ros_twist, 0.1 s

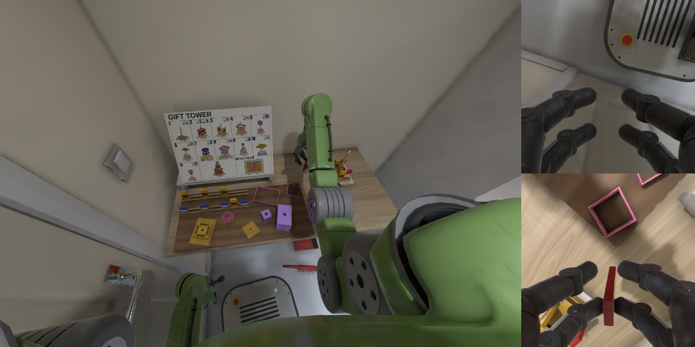R 527 -322 1032, -6 -6 -100, 81 58 -8, 16, tips 18 -16 147, 18 16 147, -18 11 146, -18 -10 146. L 196 190 678, 0 0 -100, -98 -20 0, 21, tips 18 18 146, 18 -18 147, -18 -18 147, -18 18 147. Base. Head -14 53. Camera 103 -18 1598, 58 -14 -80, -24 -97 0

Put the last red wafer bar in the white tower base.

right_twist: {linear: {x: -0.018, y: -0.145, z: -0.028}, angular: {x: 0.01, y: -0.02, z: -0.73}}
right_gripper: {position: 0.016}
right_thumb: {thumb_x: 0.000, thumb_y: 0.000, thumb_z: 0.000}
right_index: {index_x: 0.000, index_y: 0.000, index_z: 0.000}
right_middle: {middle_x: 0.000, middle_y: 0.000, middle_z: 0.000}
right_ring: {ring_x: 0.000, ring_y: 0.000, ring_z: 0.000}
left_twist: {linear: {x: 0.000, y: 0.000, z: 0.000}, angular: {x: 0.00, y: 0.00, z: 0.00}}
left_gripper: {position: 0.021}
left_thumb: {thumb_x: 0.000, thumb_y: 0.000, thumb_z: 0.000}
left_index: {index_x: 0.000, index_y: 0.000, index_z: 0.000}
left_middle: {middle_x: 0.000, middle_y: 0.000, middle_z: 0.000}
left_ring: {ring_x: 0.000, ring_y: 0.000, ring_z: 0.000}
cmd_vel: {linear: {x: 0.000, y: 0.000}, angular: {z: 0.00}}
head: {pan: 0.00, tilt: 0.00}
